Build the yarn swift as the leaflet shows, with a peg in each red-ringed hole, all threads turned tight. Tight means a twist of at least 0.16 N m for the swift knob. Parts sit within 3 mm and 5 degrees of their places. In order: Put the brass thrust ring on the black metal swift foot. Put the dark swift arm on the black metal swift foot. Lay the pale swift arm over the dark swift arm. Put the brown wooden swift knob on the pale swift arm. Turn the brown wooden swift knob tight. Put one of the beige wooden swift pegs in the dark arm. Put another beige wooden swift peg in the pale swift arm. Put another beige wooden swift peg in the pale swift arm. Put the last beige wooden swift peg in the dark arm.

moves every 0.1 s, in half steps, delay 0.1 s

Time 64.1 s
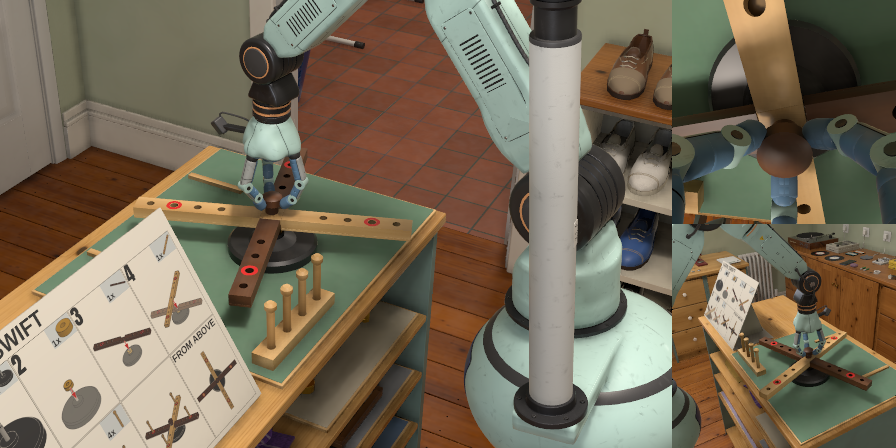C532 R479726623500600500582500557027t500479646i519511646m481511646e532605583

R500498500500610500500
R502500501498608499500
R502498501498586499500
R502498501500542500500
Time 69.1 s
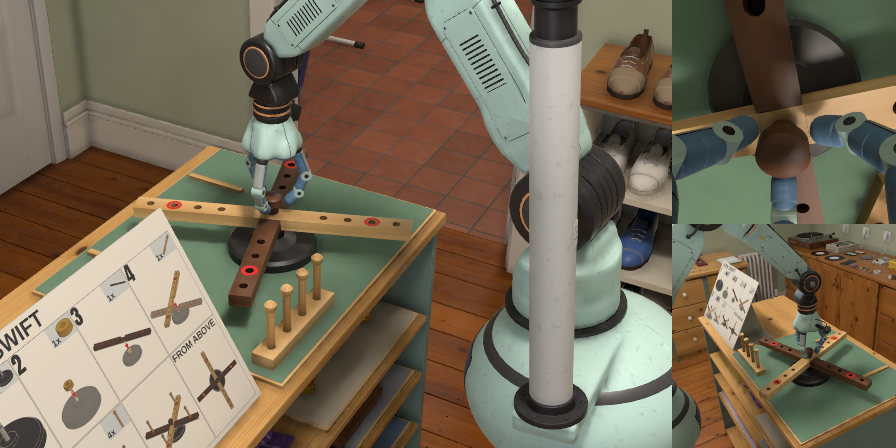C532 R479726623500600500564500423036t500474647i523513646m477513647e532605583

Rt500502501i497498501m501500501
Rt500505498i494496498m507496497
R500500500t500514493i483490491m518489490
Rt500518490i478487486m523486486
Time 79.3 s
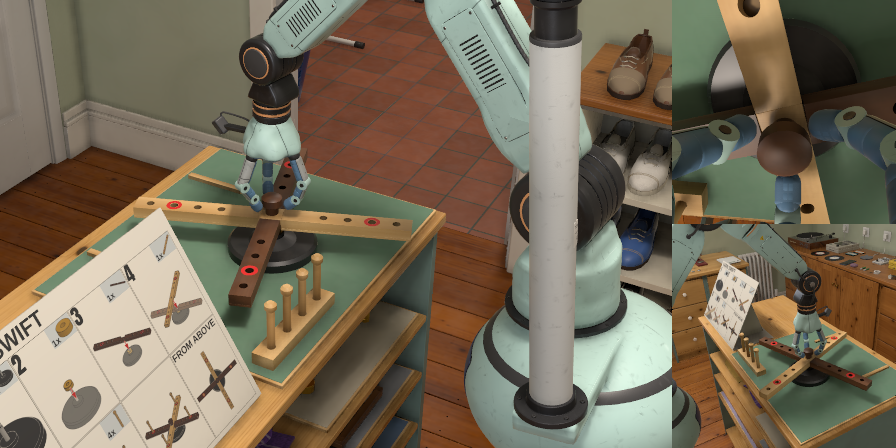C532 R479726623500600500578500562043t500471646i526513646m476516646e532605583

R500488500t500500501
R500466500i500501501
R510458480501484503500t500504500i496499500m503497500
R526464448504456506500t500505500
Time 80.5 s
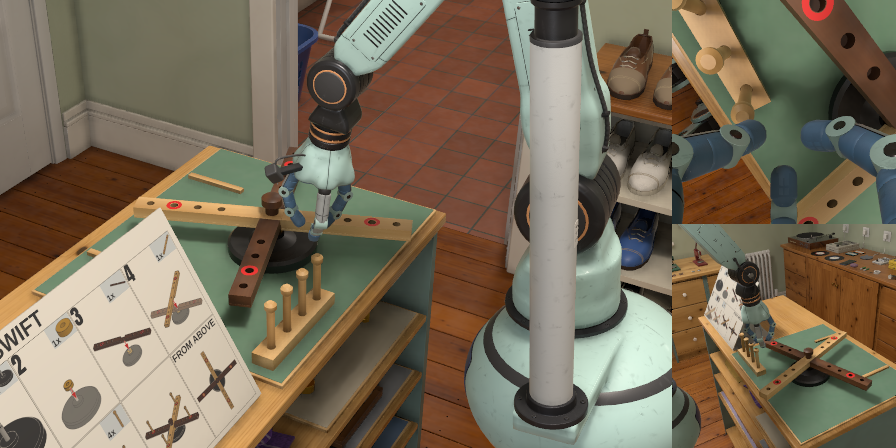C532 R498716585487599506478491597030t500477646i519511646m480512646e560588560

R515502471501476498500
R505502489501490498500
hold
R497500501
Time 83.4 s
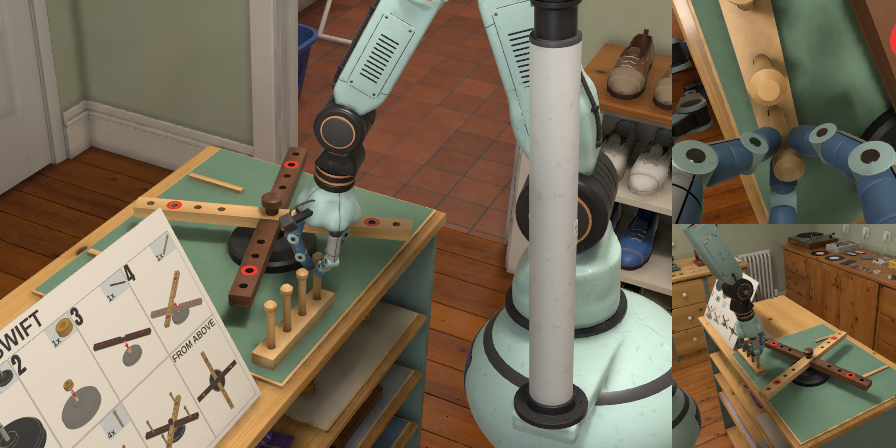C532 R498729582487599505467491594006t500490646i510506646m489506646e548592564

hold
Rm515493491
hold
hold
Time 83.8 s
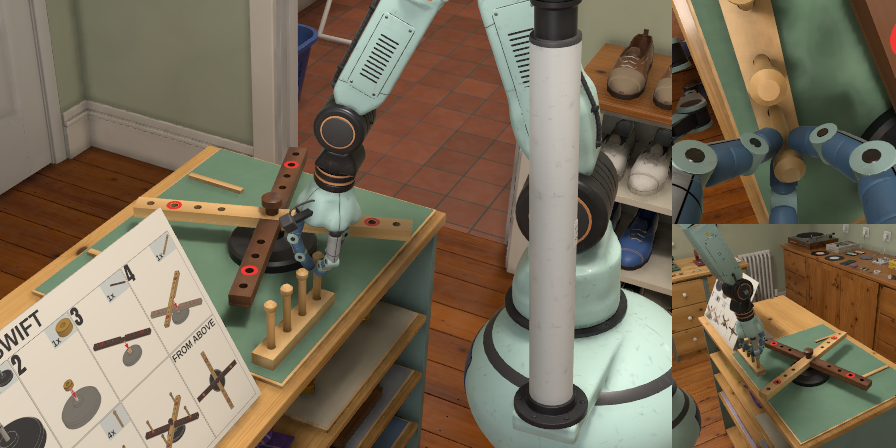C532 R498729582487599505467491594006t500490646i510506646m489506646e548592564

R500480500
R501460503
R499448515502504505500
R496446534504510509500
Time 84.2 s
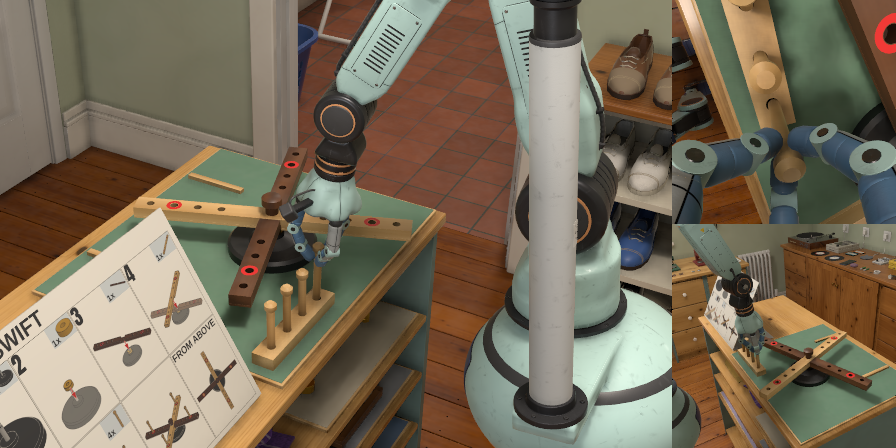C532 R498722583486599506469490594006t500490646i510506646m489506646e555589561

R492450559508514511500
R490458580510516512500
R489466593510516512500
R487472596508518511500
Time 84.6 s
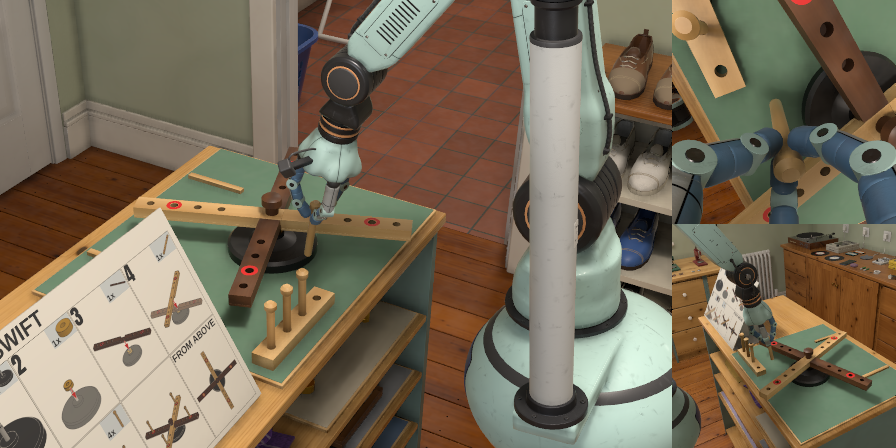C532 R496713597479597513479483596006t500490646i510506646m489506646e561588560

R488478599504518509500
R488482599504518506500
R488486599501516503500
R487488601497516501500
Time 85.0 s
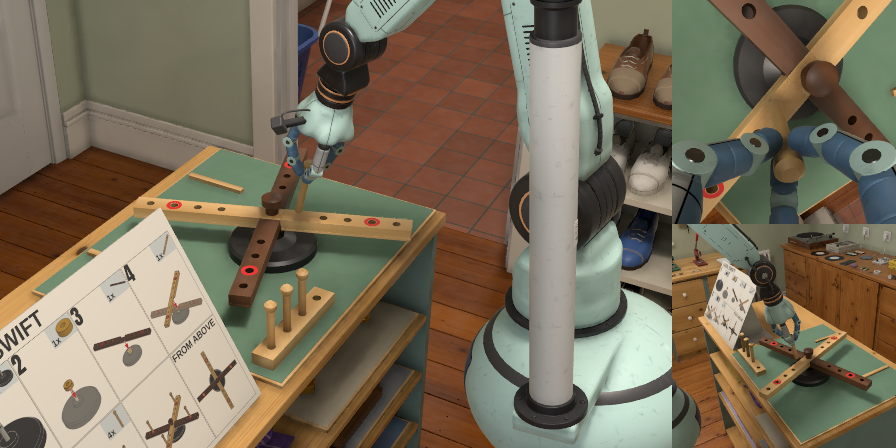C532 R493709618476595518493480598006t500490646i510506646m489506646e558589564

R485490600495518497500
R484494602492518494500
R485498600491516491500
R485500600490516488500
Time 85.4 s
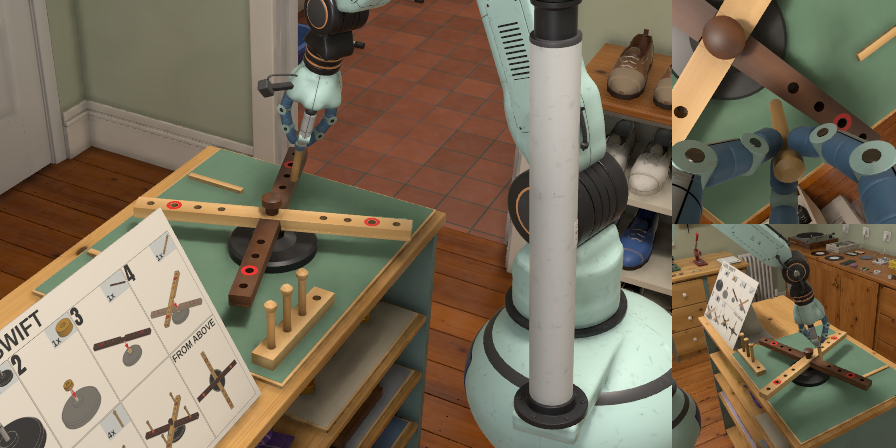C532 R490707643482597514506487599006t500490646i510506646m489506646e548596580

R485502596488516487500
R486506585488516487500
R490508564492512489500
R493506541495506493500
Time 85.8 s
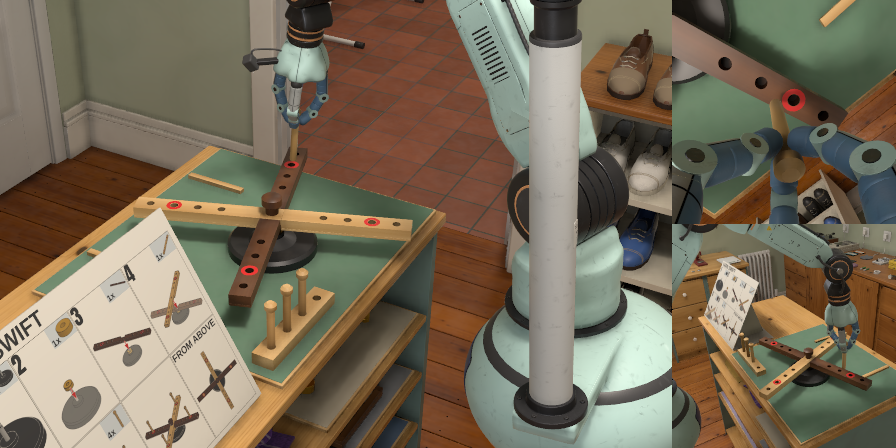C532 R487708661493600507517494598006t500490646i510506646m489506646e539606594

R496502521499504497500
hold
R500500500
hold
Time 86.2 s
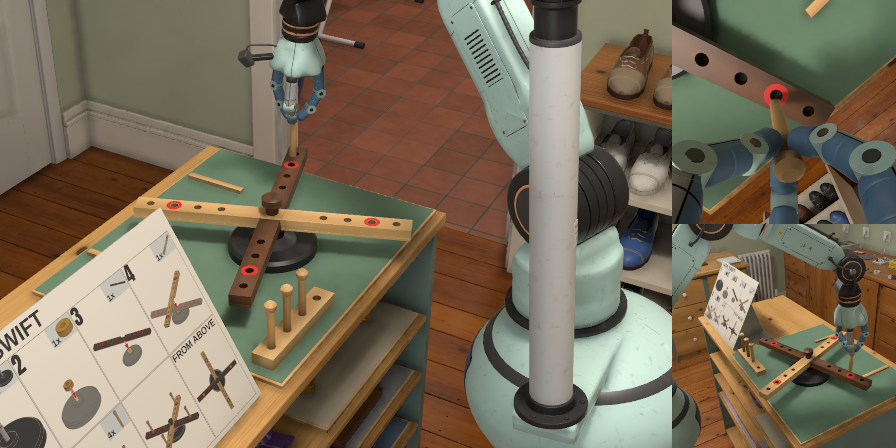C532 R487709664494600506518495598006t500490646i510506646m489506646e538608596

hold
hold
R499508497505500498500
R496516494510500498500i485492490
R496518495
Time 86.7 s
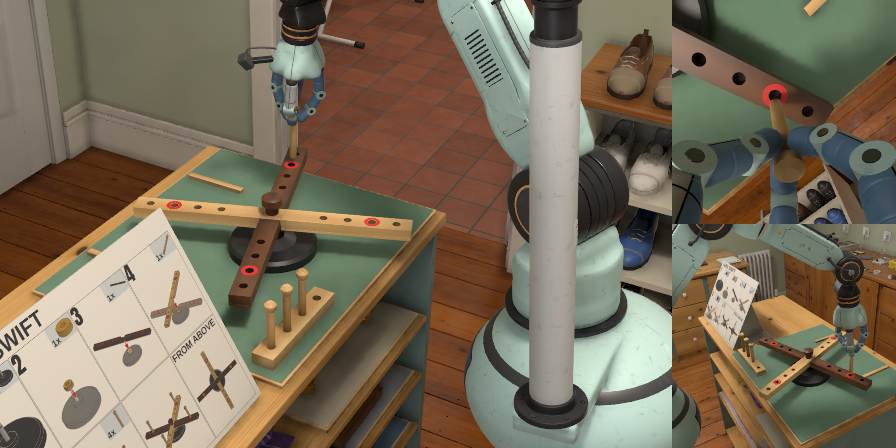C532 R487710663495599510518491598006t500490646i510506646m489506646e538608595

R496516498503500499500
R500518500
R500518500
R500520500
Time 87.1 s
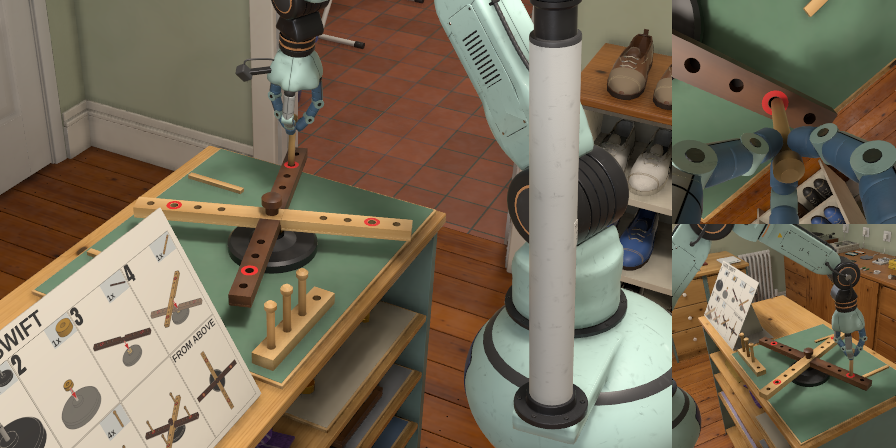C532 R486714663495599511518490598006t500490646i510506646m489506646e537609596

R500520500
R500512500
hold
hold
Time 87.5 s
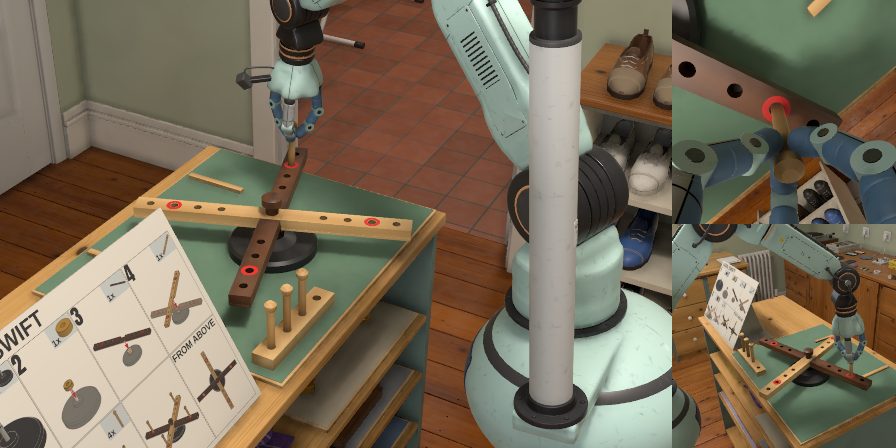C532 R486717663495599511518490598006t500490646i510506646m489506646e536610597

R503500499500502500500
R507500499500504500500
R510500498500506500500
R513500497500510500500
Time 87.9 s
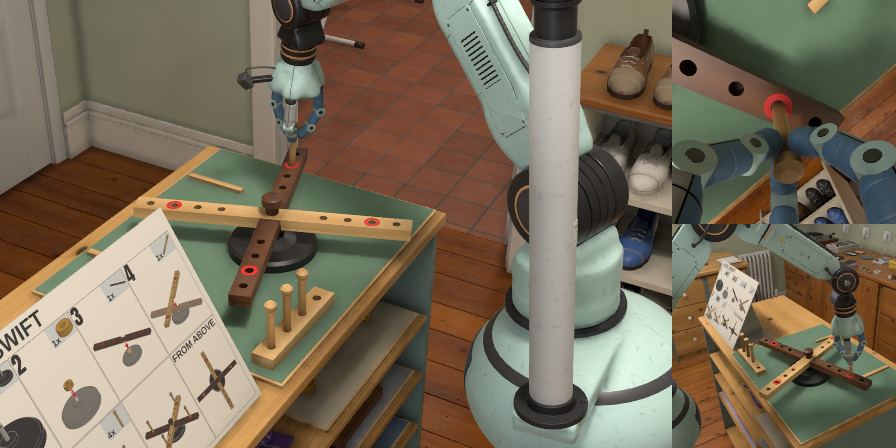C532 R488717663496599511521490597006t500490646i510506646m489506646e536609596

R515500497500512500500
R518500496500514500500t500510495i485493491m516494491
R522500493500516500500
R524500492500518500500
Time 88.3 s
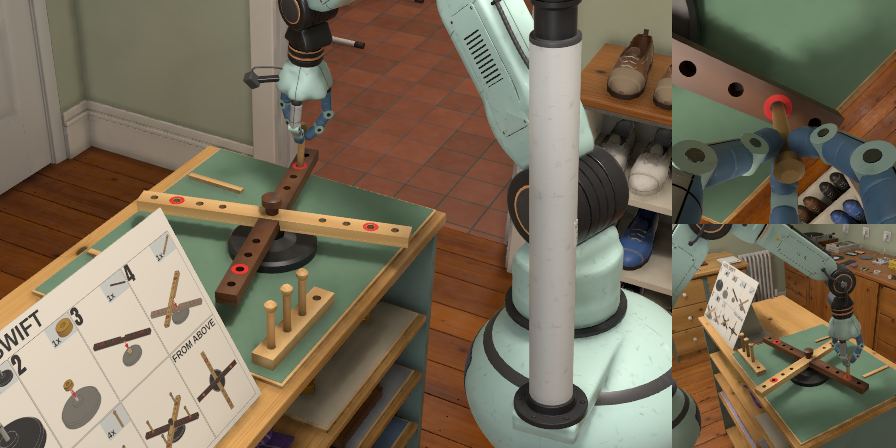C532 R492717662497599512531490594006t500490646i510506646m490506646e538608595

R525500490498518499500
R523500489498518499500
R521500490500516500500
R517500493500514500500
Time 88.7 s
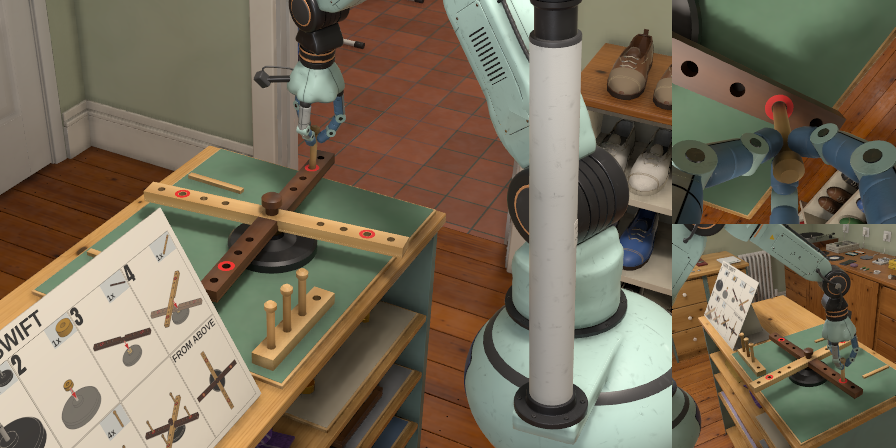C532 R496717660498599512542490590006t500490646i510506646m490507646e540606594

R514500494500512500500
R512500495500508500500
R509500496500506500500
R506500496500504500500
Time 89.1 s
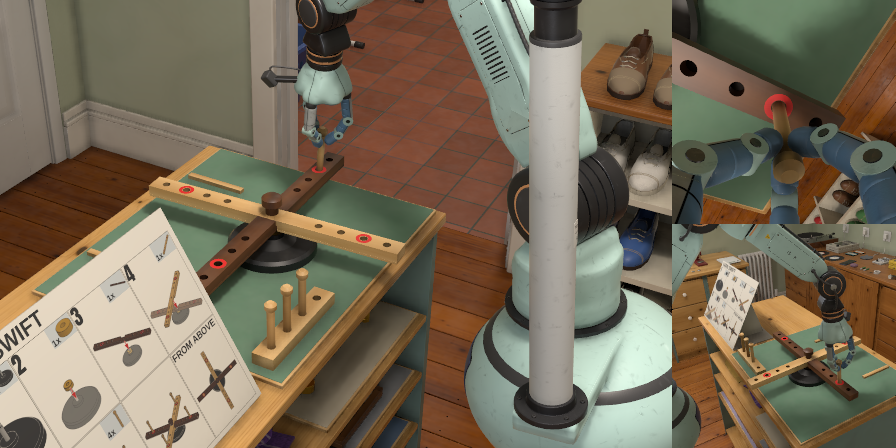C532 R499717659499599512549490586006t500490646i510506646m490507646e541604593

hold
hold
hold
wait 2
R500502500
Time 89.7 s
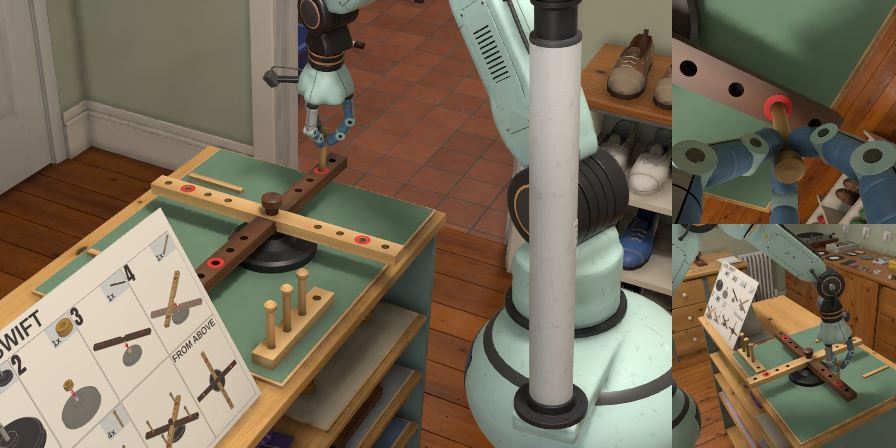C532 R500717658499599512550490586006t500490646i510506646m490507646e542604592

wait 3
Rt500505498i492496496m508496496
Rt500499500i499500500m501500500
Rt500498500i502501500m498501500
Rt500496500i503502500m497502500
Rt500489500i509505500m491505500
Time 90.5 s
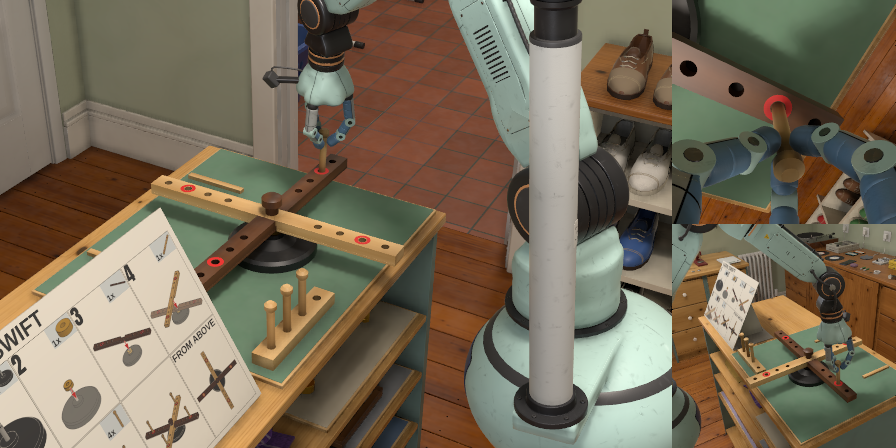C532 R500717658499599512550490586010t500488646i511507647m488507647e542604592

Rt500489500i510506500m490506500
Rt500492500i507504500m494503500
Ri503501500
hold
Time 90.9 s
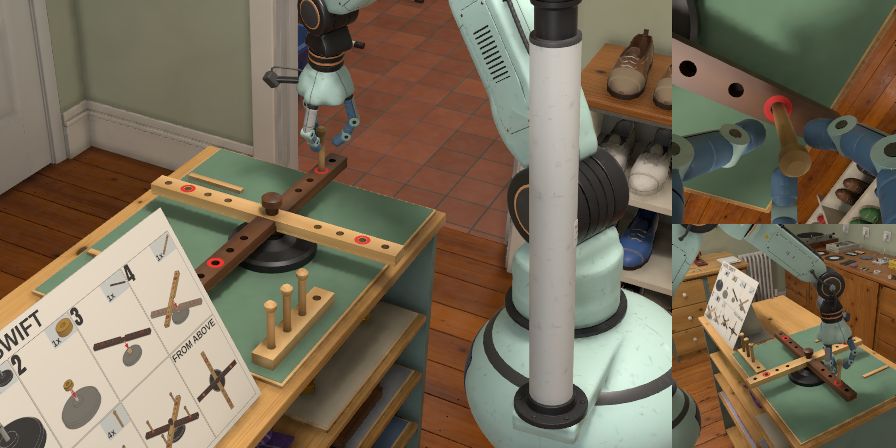C532 R500717658499599512550490586031t500477646i520512646m479512647e542604592

hold
R500488500
R500468500
R499454484501496503500
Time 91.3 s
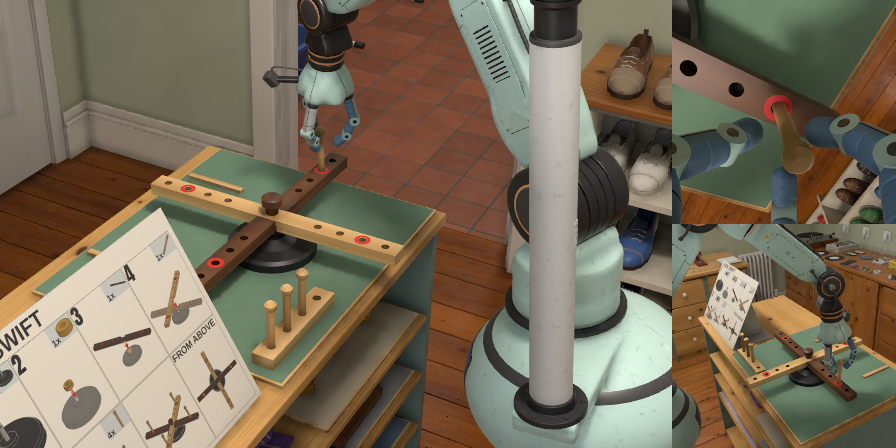C532 R500715658499599512550490586032t500476646i521512646m479512647e543603591

R499454459505488507500
R498466434508480511500
R495484412509474513500
R494498402509470513500
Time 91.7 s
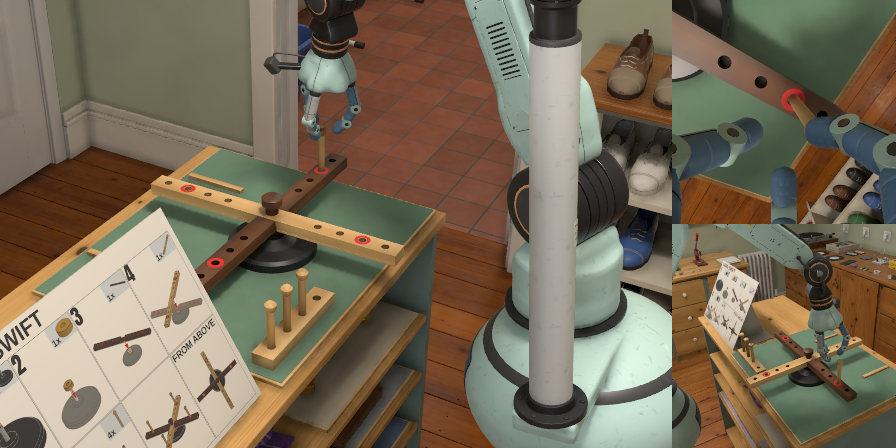C532 R499707648491598516541489590032t500476646i521512646m479512647e550595579

R495502401509470513500
R495504399508470511500
R496508397507470508500
R494510398506470505500
